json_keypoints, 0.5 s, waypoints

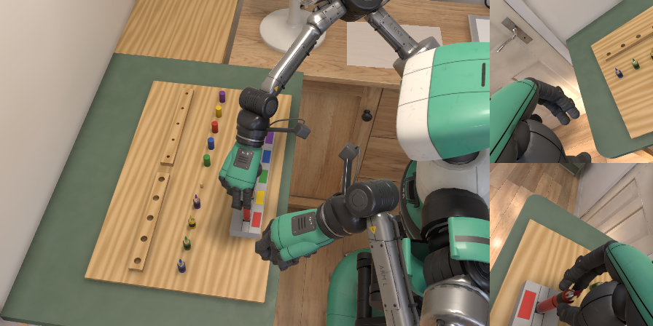R 485 47 118, 0 1 -100, 20 98 1, 12, tips 14 33 124, 24 61 126, 6 60 125, -10 43 56, -22 42 51. L 380 249 280, 0 -1 -100, -99 -15 1, 42, tips 15 -18 124, 23 -75 125, 6 -75 125, -10 -40 66, -21 -39 59. Base. Camera 387 698 1121, 9 -59 -80, -99 -15 0
{"right": {"points": [484.7, 46.4, 238.3, 481.5, 31.8, 118.2, 488.1, 63.2, 118.5], "thumb": [14.5, 33.3, 124.4], "index": [23.8, 60.6, 125.6], "middle": [5.6, 60.1, 125.4], "ring": [-10.0, 43.0, 55.9], "little": [-22.0, 41.8, 51.2]}, "left": {"points": [380.5, 250.0, 399.8, 349.5, 244.2, 279.9, 410.6, 253.3, 279.6], "thumb": [15.1, -18.1, 124.3], "index": [23.4, -74.8, 125.5], "middle": [6.3, -75.0, 125.2], "ring": [-10.3, -40.2, 66.3], "little": [-21.3, -39.5, 59.1]}, "base": [0.0, 0.0, 0.000]}

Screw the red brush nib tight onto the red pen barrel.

{"right": {"points": [486.6, 46.0, 238.7, 501.9, 30.3, 118.6, 471.5, 64.0, 118.9], "thumb": [15.4, 26.5, 124.4], "index": [23.9, 66.5, 125.6], "middle": [6.6, 66.5, 125.4], "ring": [-9.9, 38.8, 62.0], "little": [-21.0, 39.7, 58.6]}, "left": {"points": [381.2, 249.7, 399.5, 350.1, 243.9, 279.7, 411.3, 253.0, 279.3], "thumb": [15.2, -17.3, 123.9], "index": [23.4, -74.9, 125.4], "middle": [6.2, -75.0, 125.1], "ring": [-10.3, -40.3, 66.4], "little": [-21.0, -39.5, 59.1]}}
